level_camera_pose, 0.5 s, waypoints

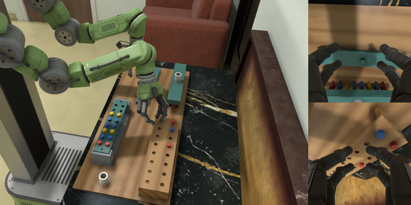R 29 760 719, 20 91 -37, 87 1 49, 23, tips 18 -20 147, 18 19 147, -18 19 146, -18 -19 146. L -54 774 1043, 0 100 0, 18 0 98, 71, tips 18 43 146, 18 -43 146, -18 -43 146, -18 43 146. Base. Camera 1597, 2 69 73, 100 -4 0
R507690430520591463587501549023t500500500i500500500m500500500r500500500 L487693511500600500518500598071t500500500i500500500m500500500r500500500 B500500500

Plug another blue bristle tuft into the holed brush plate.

R526694424521591463587500549023i500501500 Lt500501500m500499500
